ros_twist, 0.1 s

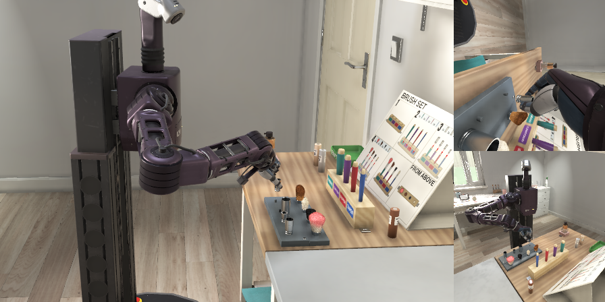R 406 -159 72, 60 24 -77, -38 93 0, 5, tips 13 27 105, 13 51 106, 5 36 57, -8 34 51, -18 33 46. Base. Camera 351 -1564 637, -5 95 -32, 100 6 1

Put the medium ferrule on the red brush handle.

twist: {linear: {x: 0.132, y: -0.008, z: 0.174}, angular: {x: 0.06, y: 0.06, z: -0.14}}
gripper: {position: 0.000}
thumb: {thumb_x: 0.000, thumb_y: 0.000, thumb_z: 0.000}
index: {index_x: 0.000, index_y: 0.000, index_z: 0.000}
middle: {middle_x: 0.001, middle_y: 0.011, middle_z: -0.005}
ring: {ring_x: 0.000, ring_y: 0.009, ring_z: -0.016}
little: {little_x: -0.002, little_y: 0.011, little_z: -0.014}
cmd_vel: {linear: {x: 0.000, y: 0.000}, angular: {z: 0.00}}
